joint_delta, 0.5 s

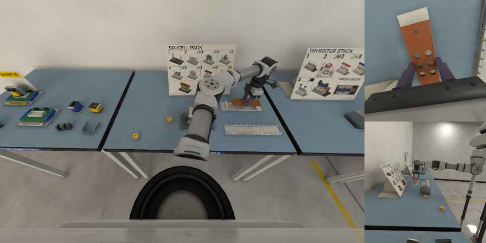R joints 9 91 94 51 88 88 30, 799 -389 876, 2 1 -100, -100 2 -2, 52. Torso joints 625. Base. Head 0 53. Camera 244 0 1408, 60 0 -80, 0 -100 0

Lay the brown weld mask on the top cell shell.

R282533464780485530438490 B500500500 E500499
